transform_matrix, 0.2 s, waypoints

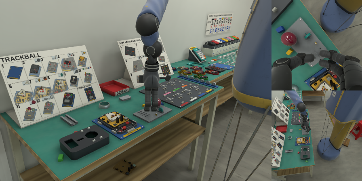R 490 -88 40, 0 0 -100, -48 88 0, 12, tips 0 -18 159, 15 17 160, -15 17 160. Camera 166 732 483, 40 -83 -38, -90 -44 3
matrix: -0.879 -0.478 0.002 0.490 -0.478 0.879 0.000 -0.088 -0.002 0.000 -1.000 0.040; gripper: 0.012; thumb: 0.000 -0.018 0.159; index: 0.015 0.017 0.160; middle: -0.015 0.017 0.160

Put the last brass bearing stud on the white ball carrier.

matrix: -0.837 -0.548 -0.006 0.472 -0.547 0.837 -0.005 -0.102 0.007 -0.001 -1.000 0.026; thumb: 0.000 -0.017 0.159; middle: -0.015 0.016 0.160
